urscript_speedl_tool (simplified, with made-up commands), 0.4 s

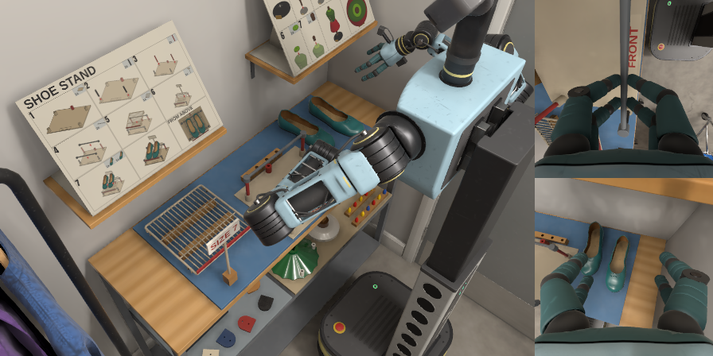R 312 971 1346, -62 71 33, 47 0 88, 93, tips 19 -55 131, 19 54 131, -19 54 131, -19 -54 131. L 106 1153 923, -10 99 12, 72 16 -68, 4, tips 19 10 131, 19 -10 131, -19 -10 131, -19 10 131. Base. Camera 1253, -2 75 66, 100 2 0

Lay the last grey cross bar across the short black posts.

right: speedl(in_tool([0.000, 0.000, 0.000, 0.00, 0.00, 0.00]), a=5)
right: rq_move(42)
right: set_thumb([0.000, 0.000, 0.000])
right: set_index([0.000, 0.000, 0.000])
right: set_middle([0.000, 0.000, 0.000])
right: set_ring([0.000, 0.000, 0.000])
left: speedl(in_tool([0.000, 0.003, 0.021, 0.00, 0.00, 0.00]), a=5)
left: rq_move(255)
left: set_thumb([0.000, 0.000, 0.000])
left: set_index([0.000, 0.000, 0.000])
left: set_middle([0.000, 0.000, 0.000])
left: set_ring([0.000, 0.000, 0.000])
set_base([0.000, 0.000, 0.000])
